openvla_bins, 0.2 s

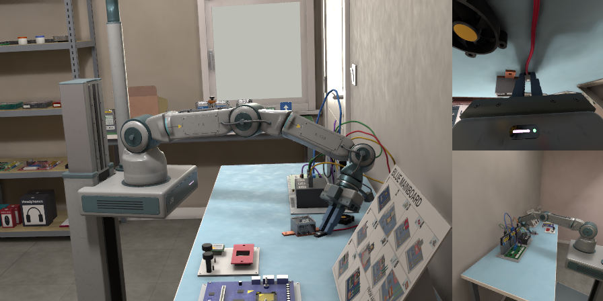R 273 213 1545, -48 86 -17, 55 14 -82, 11. Base. Camera 571, -5 -98 -22

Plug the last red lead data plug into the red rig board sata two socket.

126 109 123 130 129 125 0 128 128 128
